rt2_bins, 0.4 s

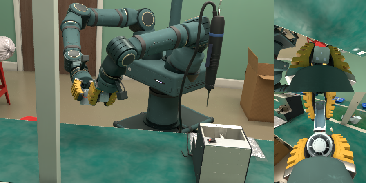R 664 225 125, 26 90 -34, 96 -20 22, 51. L 687 314 151, 4 -41 -91, 94 -30 18, 27. Camera 1327 1143 615, -64 -67 -38, -74 67 7

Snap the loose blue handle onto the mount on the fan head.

0 128 128 128 128 128 128 133 127 125 127 126 129 130 240
